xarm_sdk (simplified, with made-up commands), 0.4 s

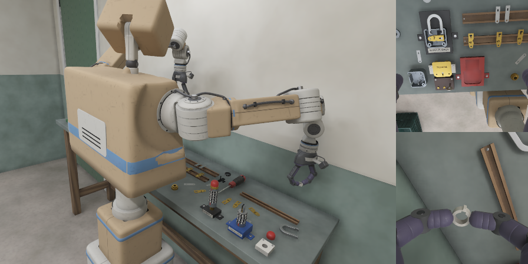R 479 -420 117, 2 0 -100, -90 43 -2, 15, tips 0 -17 130, 0 15 129. L 400 205 327, 0 0 -100, 0 -100 0, 126, tips 0 75 146, 0 -74 147. Base. Camera -385 -675 569, 69 65 -32, 70 -71 7
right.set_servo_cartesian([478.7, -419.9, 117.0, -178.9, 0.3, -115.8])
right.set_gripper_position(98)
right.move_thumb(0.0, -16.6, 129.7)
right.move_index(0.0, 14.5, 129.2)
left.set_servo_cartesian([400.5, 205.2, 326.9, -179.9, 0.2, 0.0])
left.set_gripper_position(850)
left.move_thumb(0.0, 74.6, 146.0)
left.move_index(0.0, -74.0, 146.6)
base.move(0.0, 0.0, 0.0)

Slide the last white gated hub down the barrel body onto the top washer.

right.set_servo_cartesian([376.4, -420.1, 140.7, -176.7, 4.0, -139.7])
right.set_gripper_position(0)
right.move_thumb(0.0, -14.0, 128.4)
right.move_index(0.0, 10.7, 127.6)
left.set_servo_cartesian([399.6, 204.2, 327.2, -179.9, 0.1, 0.0])
base.move(0.1, 0.0, 0.0)
